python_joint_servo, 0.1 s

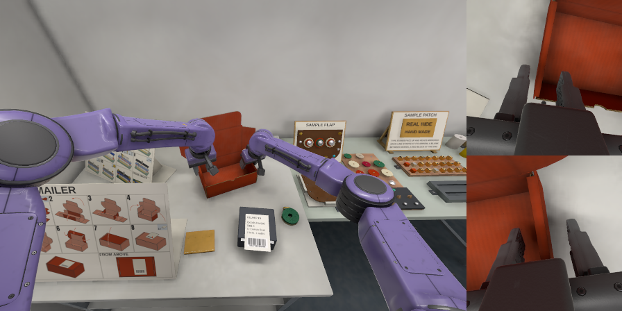R joints 84 17 86 54 -81 -69 39, 714 -93 46, 39 14 -91, 35 -94 0, 53. L joints 127 8 37 82 -39 -64 88, 607 100 130, 25 10 -96, 35 -94 0, 35. Torso joints 726. Base. Head -2 42. Camera 134 -3 628, 74 -3 -67, -4 -100 0
right.servo_j([1.462, 0.293, 1.493, 0.949, -1.413, -1.201, 0.688])
right.gripper.move(0.053)
left.servo_j([2.215, 0.133, 0.654, 1.424, -0.677, -1.113, 1.541])
left.gripper.move(0.035)
torso.move(0.726)
base.move(0.000, 0.000, 0.000)
head.move(-0.035, 0.738)

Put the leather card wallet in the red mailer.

right.servo_j([1.477, 0.296, 1.495, 0.957, -1.401, -1.218, 0.697])
right.gripper.move(0.055)
left.servo_j([2.215, 0.132, 0.654, 1.424, -0.678, -1.113, 1.541])
base.move(0.000, 0.000, -0.001)
